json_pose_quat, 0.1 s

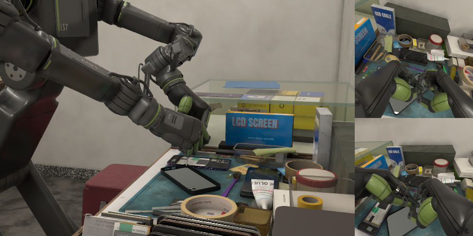R 455 -102 91, 0 65 -76, 100 0 0, 3, tips 17 32 108, 19 55 109, 6 46 63, -10 43 56, -22 42 51. L 452 -91 114, 6 -69 -72, -86 -40 31, 1, tips 14 -34 124, 16 -55 126, 6 -44 67, -9 -40 59, -21 -40 54. Base. Camera 690 -953 349, -29 93 -21, 95 30 -1
{"right": {"position": [0.455, -0.102, 0.091], "rotation": [0.245, -0.664, -0.663, -0.244], "gripper": 0.003, "thumb": [0.017, 0.032, 0.108], "index": [0.019, 0.055, 0.109], "middle": [0.006, 0.046, 0.063], "ring": [-0.010, 0.043, 0.056], "little": [-0.022, 0.042, 0.051]}, "left": {"position": [0.452, -0.091, 0.114], "rotation": [0.310, 0.809, -0.453, 0.212], "gripper": 0.001, "thumb": [0.014, -0.034, 0.124], "index": [0.016, -0.055, 0.126], "middle": [0.006, -0.044, 0.067], "ring": [-0.009, -0.040, 0.059], "little": [-0.021, -0.040, 0.054]}, "base": [0.000, 0.000, 0.000]}

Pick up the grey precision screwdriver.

{"right": {"gripper": 0.002, "thumb": [0.017, 0.031, 0.108], "index": [0.019, 0.056, 0.109]}, "left": {"rotation": [0.310, 0.809, -0.453, 0.211], "gripper": 0.000, "thumb": [0.019, -0.063, 0.111], "index": [0.022, -0.027, 0.111], "middle": [0.006, -0.044, 0.064], "ring": [-0.009, -0.041, 0.057], "little": [-0.021, -0.041, 0.052]}}
